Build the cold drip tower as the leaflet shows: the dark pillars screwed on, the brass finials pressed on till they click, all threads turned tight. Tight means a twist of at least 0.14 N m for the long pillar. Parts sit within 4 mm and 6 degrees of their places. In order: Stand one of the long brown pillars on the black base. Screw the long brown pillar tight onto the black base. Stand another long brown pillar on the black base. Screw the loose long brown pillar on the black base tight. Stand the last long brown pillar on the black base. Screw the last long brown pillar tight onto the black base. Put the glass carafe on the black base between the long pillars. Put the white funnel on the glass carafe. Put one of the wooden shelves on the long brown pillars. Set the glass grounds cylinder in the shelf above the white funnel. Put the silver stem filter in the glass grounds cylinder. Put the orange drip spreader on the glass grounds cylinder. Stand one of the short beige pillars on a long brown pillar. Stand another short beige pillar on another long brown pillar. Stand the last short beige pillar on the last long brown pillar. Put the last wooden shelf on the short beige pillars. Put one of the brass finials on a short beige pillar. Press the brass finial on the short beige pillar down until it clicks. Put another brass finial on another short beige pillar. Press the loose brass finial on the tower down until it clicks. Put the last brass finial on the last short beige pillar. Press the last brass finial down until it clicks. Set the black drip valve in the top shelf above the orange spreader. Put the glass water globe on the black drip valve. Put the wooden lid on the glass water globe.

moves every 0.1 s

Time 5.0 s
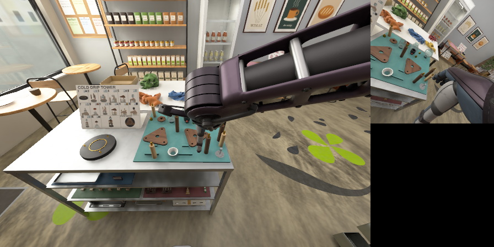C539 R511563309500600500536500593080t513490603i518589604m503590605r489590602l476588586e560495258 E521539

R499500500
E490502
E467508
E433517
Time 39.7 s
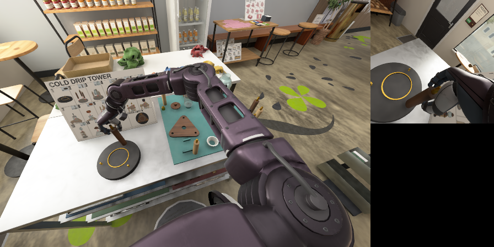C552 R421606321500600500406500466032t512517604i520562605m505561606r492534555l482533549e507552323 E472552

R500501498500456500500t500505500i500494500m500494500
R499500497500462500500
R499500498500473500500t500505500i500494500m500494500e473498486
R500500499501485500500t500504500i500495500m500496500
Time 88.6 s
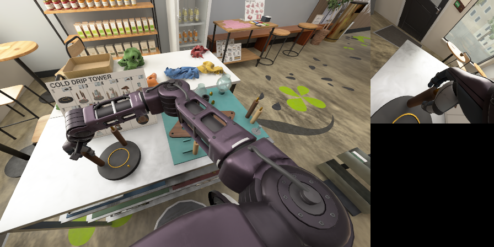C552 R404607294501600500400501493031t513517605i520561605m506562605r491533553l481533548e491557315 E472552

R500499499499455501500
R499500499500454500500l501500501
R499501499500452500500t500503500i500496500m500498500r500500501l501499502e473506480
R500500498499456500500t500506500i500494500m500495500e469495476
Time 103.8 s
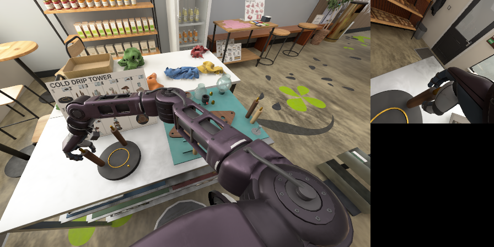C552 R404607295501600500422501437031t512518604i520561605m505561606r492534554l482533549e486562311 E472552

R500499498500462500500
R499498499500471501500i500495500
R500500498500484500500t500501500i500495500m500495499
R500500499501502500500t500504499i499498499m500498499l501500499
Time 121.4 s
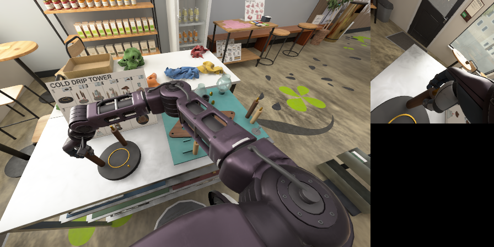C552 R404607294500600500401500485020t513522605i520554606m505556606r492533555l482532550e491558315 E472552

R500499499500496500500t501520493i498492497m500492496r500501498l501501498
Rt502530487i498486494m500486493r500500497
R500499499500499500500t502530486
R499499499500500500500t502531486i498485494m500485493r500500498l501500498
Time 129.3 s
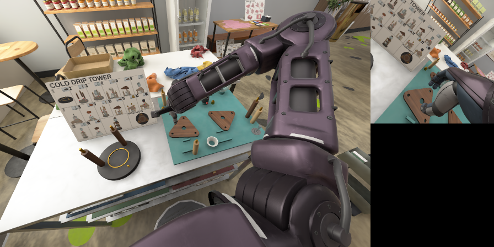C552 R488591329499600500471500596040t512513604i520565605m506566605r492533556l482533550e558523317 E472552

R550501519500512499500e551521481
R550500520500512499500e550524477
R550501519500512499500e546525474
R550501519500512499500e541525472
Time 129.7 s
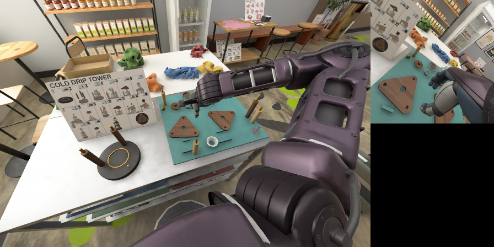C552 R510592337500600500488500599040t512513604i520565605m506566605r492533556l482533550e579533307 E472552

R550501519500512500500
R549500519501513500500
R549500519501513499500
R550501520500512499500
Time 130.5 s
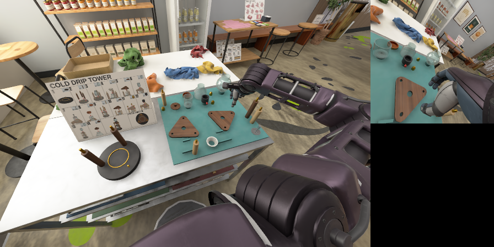C552 R554593355499600500525500597040t512513604i520565605m506566605r492533556l482533550e599553286 E472552

R549500520500513499500
R548500520501512499500
R548500520501512499500
R545500519501511499500
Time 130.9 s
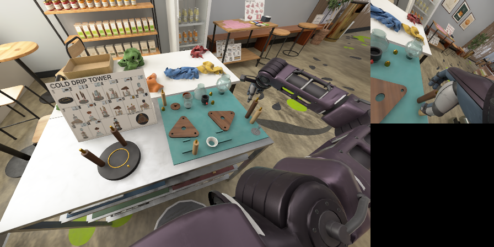C552 R576594364500600499542501591040t512513604i520565605m506566605r492533556l482533550e600554283 E472552

R537500516501509499500
R527501512501507499500
R517500508501505500500
R510499505
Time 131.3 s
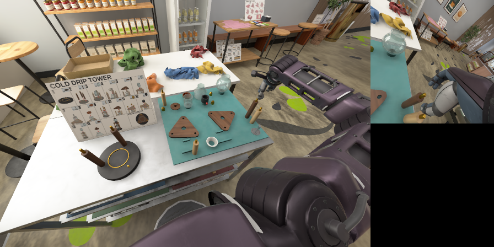C552 R590594369499600500552500585040t512513604i520565605m506566605r492533556l482533550e599553284 E472552

R504499502500501499500
hold
R499500500
hold
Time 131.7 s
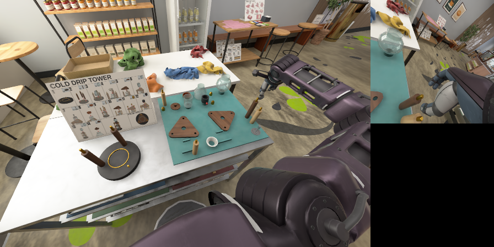C552 R591594370500600500553500585040t512513604i520565605m506566605r492533556l482533550e599553285 E472552

hold
hold
R498499500
R497499500
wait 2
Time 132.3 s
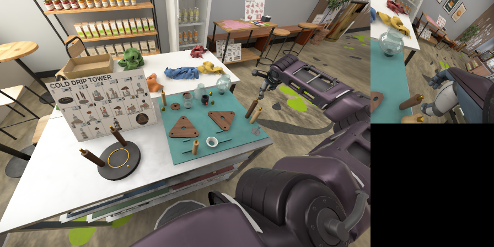C552 R591594370500600500553500585040t512513604i520565605m506566605r492533556l482533550e599553285 E472552

hold
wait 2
R499505500
R499511501
R499519501
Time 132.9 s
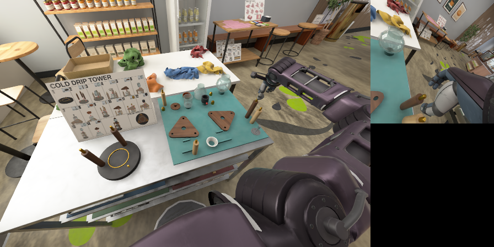C552 R591598371500600500553500585040t512513604i520565605m506566605r492533556l482533550e599553285 E472552

R499526500
R499527499
R499525499t500506500i500494500m500494500
R499518500t500512500i500488500m500488500
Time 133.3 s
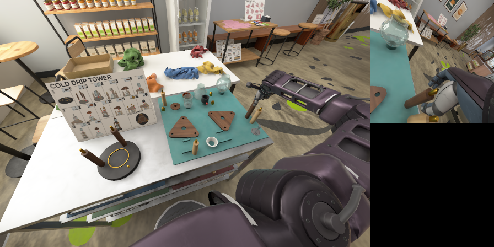C552 R591609371500600500553500585035t512515605i520563605m506564605r492533556l482533550e598553286 E472552

R499511500t500512500
R499505499i500492500m500492500
R499501499t501504499i500499500m500499500r500500499
Rt501509497i499497499m499497498r500500498l500500498
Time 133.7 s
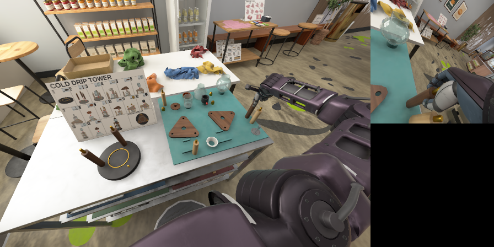C552 R591611371500600500553500585020t512523605i520555605m506556605r492533555l482533550e598553287 E472552

Rt502514495i499495498m499495497r500500497
Rt501513496i499494498l501500498
Rt501513496i499492498m500493498r500500498l501500498
Rr500500498
Rr500500498l500500498
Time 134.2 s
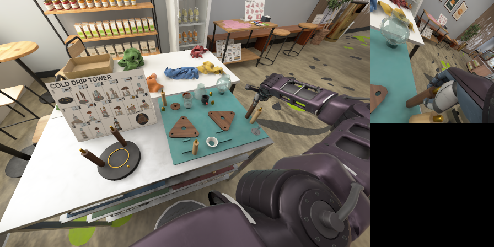C552 R591611371500600500553500585018t513524604i520555605m505555605r492533552l483533547e598553287 E472552

R499498499r500500498l500500498
R498493499
R497487499501499500500r500500498l500501498
R491483497501497500500
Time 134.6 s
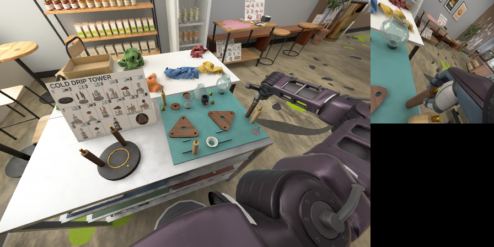C552 R590609370500600500552500585018t513524604i520555605m505555605r492533550l482533545e599553286 E472552

R482482494500495500500
R469487489499491500500r500501499l500501499
R457493485500488500500e502504495
R451496483500486500500e501504498
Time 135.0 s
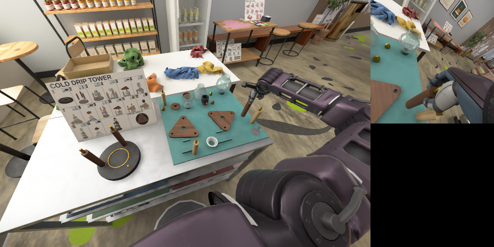C552 R578603366500600501541499591018t513524604i520555605m505555605r492534549l482534543e600553284 E472552

R448497482500485500500
R447498482499484500500t500513497r499501499l500501499
R447498482499484501500
R448498482499485501500
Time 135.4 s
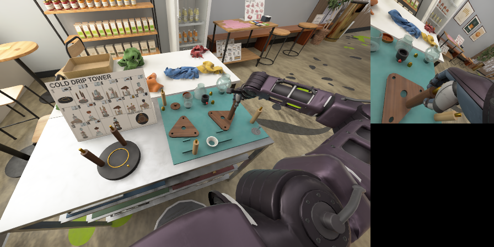C552 R556602359500600501520499598018t512524604i520555605m505555605r492535548l482535543e599552286 E472552

R448499482500485500500
R448499482500485500500r500501499
R447498482499484501500
R448498483499484501500e483490522
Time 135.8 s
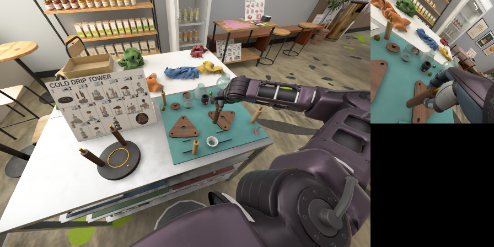C552 R534601351500600500497500600018t512524604i520554605m505555605r491535547l482535542e594549294 E472552

R448498482500485500500e479487525
R448498482500485500500e476487527
R449498482500485500500e472487527
R449499482499485500500
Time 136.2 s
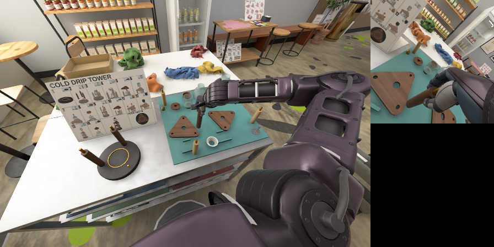C552 R512600343501600501474500597018t511524604i520554605m505555605r491536547l482535542e583543306 E472552

R449498482500485501500
R448498482500485501500
R448498482500484500500
R448498482500484500500e458490521
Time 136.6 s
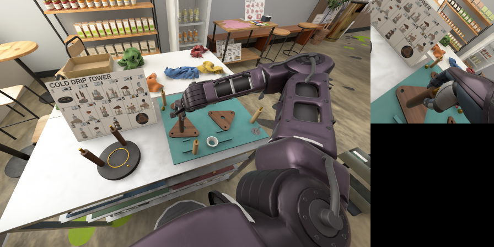C552 R489600335501600500453500588018t511524604i520554605m505555605r491536547l482535542e566539317 E472552

R449498482500485501500t502513496r500501500e456489517
R449498481500485501500
R450498482500485500500
R452497483500486500500
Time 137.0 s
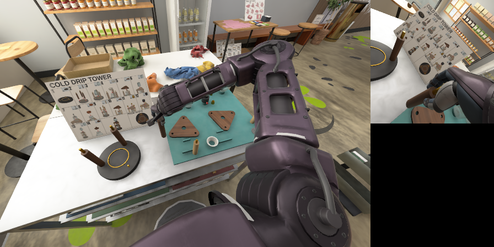C552 R468599328501600500434500575018t512524604i520554605m505555605r492536547l482535542e547536324 E472552

R457498484500487501500
R468498488500490501500e472497502
R480499492500494501500
R491499495
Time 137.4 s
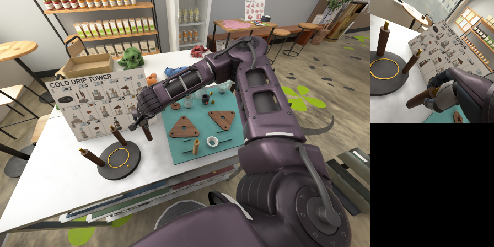C552 R454599322500600500423500564018t512524604i520554605m505555605r492536547l482535542e534535325 E472552

R498499498
R500499499500500500500
hold
hold
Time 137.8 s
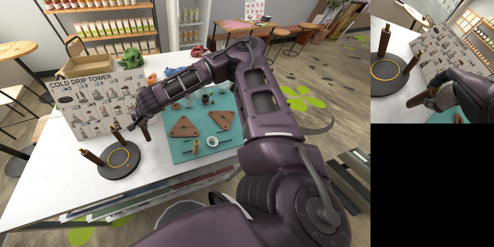C552 R453599322500600500423500564018t512524604i520554605m505555605r492536547l482535542e534535325 E472552

hold
hold
hold
R501500498
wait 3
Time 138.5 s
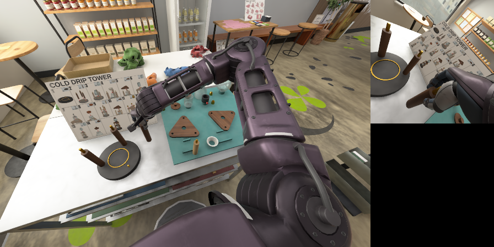C552 R453599322500600500423500564018t512524604i520554605m505555605r492536547l482535542e534535325 E472552

R499499499 B499497502
B496488509
B493475519
B490463529
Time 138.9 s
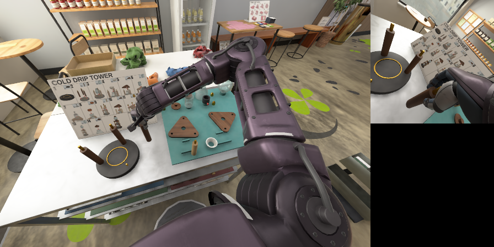C552 R454599322500600500423500564018t512524604i520554605m505555605r492536547l482535542e535535325 E472552

B487454536
B485447540
B484444543
B485445542
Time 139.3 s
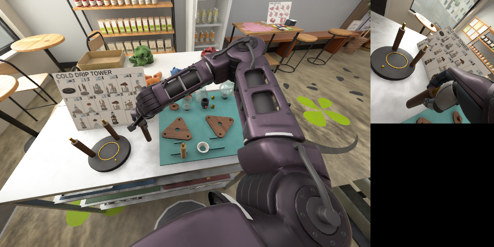C552 R453599322500600500423500564018t512524604i520554605m505555605r492536547l482535542e532535325 E472552

B486449539
B488455535
B490465527
B493477518
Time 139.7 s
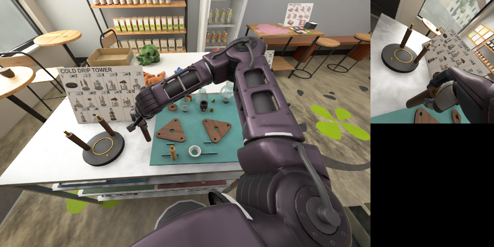C552 R453599322500600500423500564018t512524604i520554605m505555605r492536547l482535542e532535325 E472552

B497490508
hold
hold
hold
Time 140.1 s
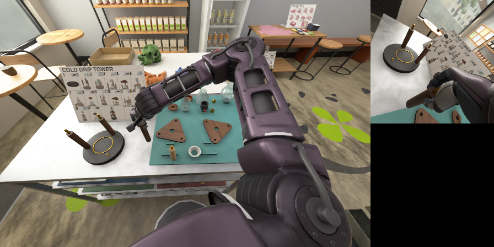C552 R453599322500600500423500564018t512524604i520554605m505555605r492536547l482535542e534535325 E472552

hold
Rt503513496i498492498
hold
hold
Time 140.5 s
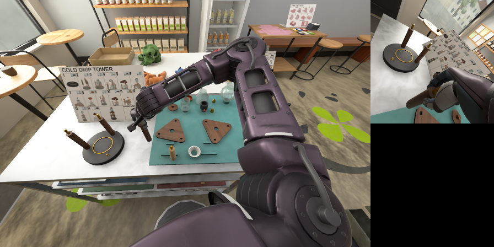C552 R453599322500600500423500564018t513524604i519555605m505555605r492536547l482535542e534535325 E472552

R493499497500498500500
R487499494500496500500
R475499490500493500500
R464499487500490500500
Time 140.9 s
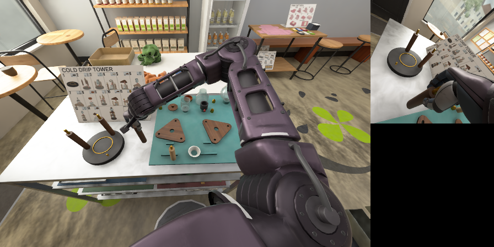C552 R445599319500600500418500558018t513524604i519555605m505555605r492536547l482535542e528535325 E472552

R456498484500487500500e461498496
R452498482501486500500t500513496m500495498e457497493
R451498482501486500500
R452497482500486501500
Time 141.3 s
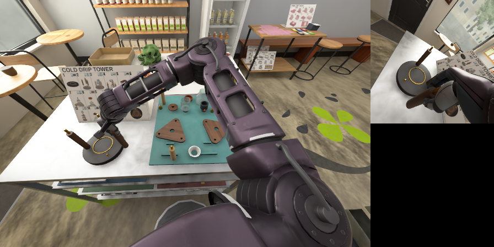C552 R425598312501600500408501540018t512524604i519554605m505555605r492536547l482535542e511534323 E472552

R456498483500487501500
R460498485500488501500
R468498488500490500500e472502488
R476499490500493500500
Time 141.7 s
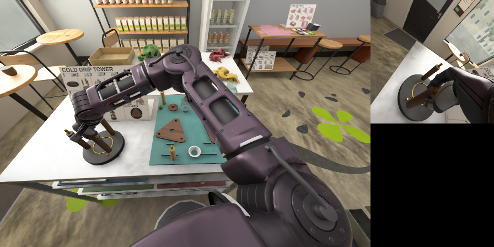C552 R410598307501600500403501524018t512524604i519554605m505555605r492536547l482535542e497537317 E472552

R485499493501496501500
R492499496501498501500
R496499498
R499499499
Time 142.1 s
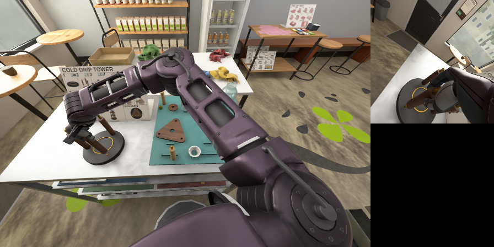C552 R406598305500600500402500521018t512524604i519554605m505555605r492536547l482535542e493537315 E472552

hold
hold
hold
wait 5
R501505498499499500500
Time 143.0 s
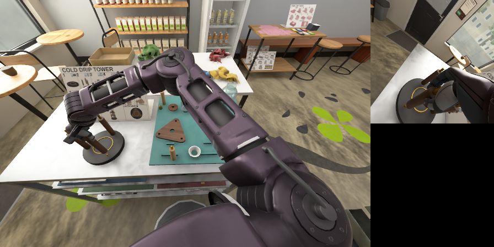C552 R406598305500600500402500521018t512524604i519554605m505555605r492536547l482535542e493537316 E472552

R502510498498499501500
R501512499
R500513498
R500511498
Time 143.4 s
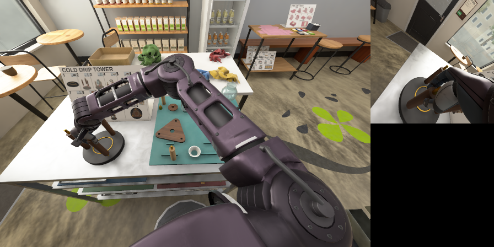C552 R407603305499600499402500521018t512524604i519554605m505555605r492536547l482535542e493541316 E472552

R500509499
R500507499
R500506499
R500504499
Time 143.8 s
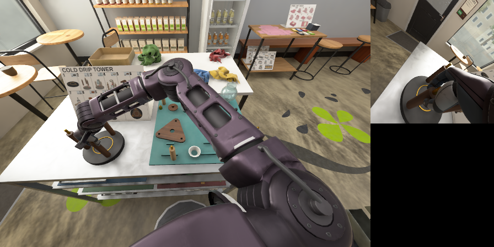C552 R406606305499600499402499521018t512523604i519554605m505555605r492536547l482535542e493543316 E472552

hold
hold
R499501499501500499500
R499501498501503499500
R499502498501522499500e493505496
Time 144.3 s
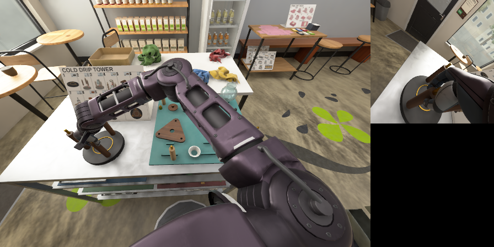C552 R406606305500600499403500522018t512523604i519554605m505555605r492536547l482535542e492543316 E472552

R499502499501544499500
R499501499501554500500e477520486
R499501499501552500500t502510497i500495498m500496499
R500501499500534500500t501504500i500498500m500499500
